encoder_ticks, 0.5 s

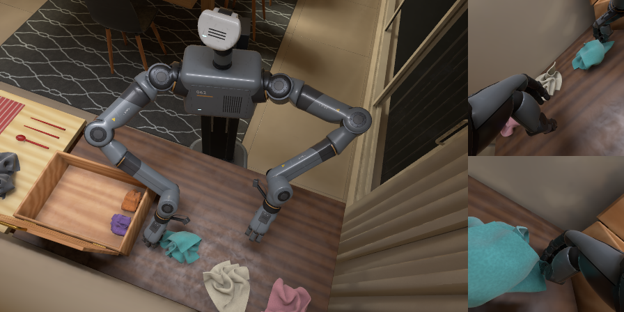R joints 59 57 -92 104 26 -73 119, 611 -209 816, 4 -2 -100, 82 -57 4, 0, tips 18 43 119, 25 59 122, 6 60 122, -14 62 121. L joints 66 84 -85 128 46 -39 56, 564 171 952, 0 -1 -100, -90 43 0, 42, tips 17 -17 123, 26 -76 125, 6 -76 125, -15 -76 121. Torso joints 682. Base. Camera 836 21 2074, -45 4 -89, -5 100 8
2717,2693,999,3234,2340,1214,3401,0,18,43,119,25,59,122,6,60,122,-14,62,121,2798,2998,1077,3507,2568,1600,2688,42,17,-17,123,26,-76,125,6,-76,125,-15,-76,121,682,0,0,2048

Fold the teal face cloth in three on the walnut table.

2711,2687,990,3235,2300,1198,3424,0,21,61,111,24,45,118,6,53,121,-14,57,121,2798,2998,1076,3507,2568,1600,2688,43,17,-17,123,26,-76,125,6,-76,125,-16,-76,121,682,0,0,2048
